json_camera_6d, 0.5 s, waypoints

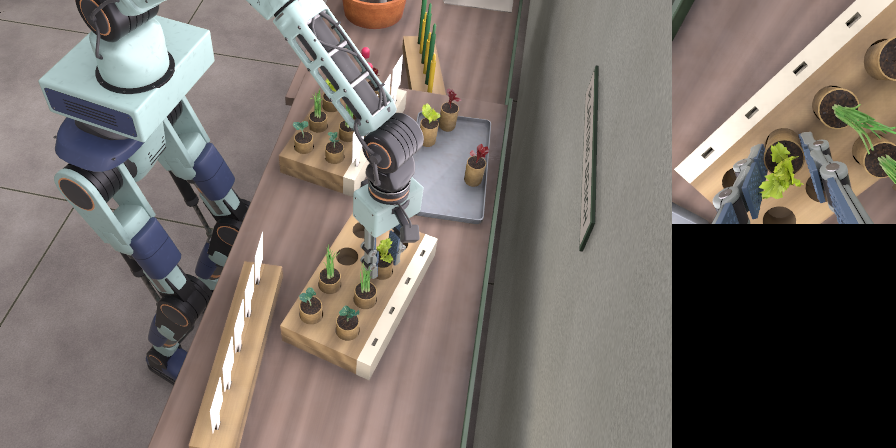R 81 61 1249, 0 63 78, -81 46 -37, 37. Camera 1091, 0 -63 -77
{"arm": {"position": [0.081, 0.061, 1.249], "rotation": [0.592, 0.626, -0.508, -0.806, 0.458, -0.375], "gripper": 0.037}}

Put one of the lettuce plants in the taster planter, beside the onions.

{"arm": {"position": [0.080, 0.067, 1.256], "rotation": [0.591, 0.625, -0.510, -0.806, 0.458, -0.374], "gripper": 0.052}}
